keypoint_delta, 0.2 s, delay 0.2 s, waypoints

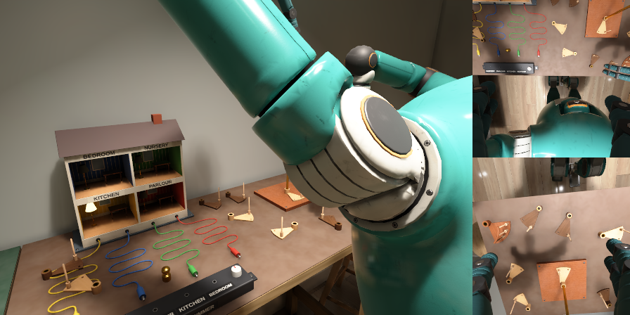R 310 194 687, 0 100 0, -86 0 -51, 126, tips 0 -75 146, 12 74 147, -12 74 147. L 60 -79 551, 0 100 0, 86 0 51, 126, tips 0 75 145, 12 -74 147, -12 -74 147. Base. Camera 1183, -1 29 96, 100 2 0

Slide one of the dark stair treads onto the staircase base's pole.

R500499498499501501499501501 L500500498499499500499500500 B549464524
